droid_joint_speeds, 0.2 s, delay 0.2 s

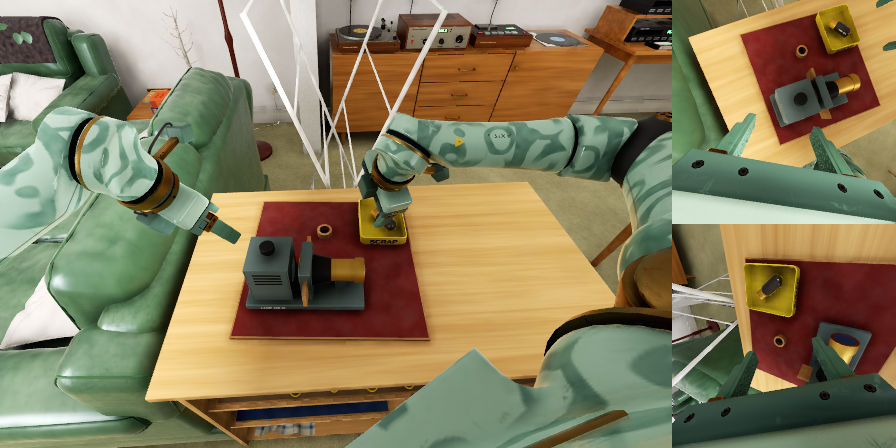R joints 69 70 -77 121 -152 91 131, 455 -345 1027, 40 -11 -91, -88 21 -42, 76. L joints 77 13 -72 88 -138 94 -23, 505 -50 1084, 18 -38 -91, -90 -43 0, 76. Torso joints 414. Base. Head -32 47. Camera 110 -42 1451, 58 -36 -73, -53 -85 0

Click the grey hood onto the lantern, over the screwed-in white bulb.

[0.00, 0.00, 0.00, 0.00, 0.00, 0.00, 0.00, 0.31, 0.00, 0.01, 0.00, 0.02, 0.00, 0.01, 0.00, 0.31, 0.000, 0.000, 0.000, 0.00, 0.00, 0.00]
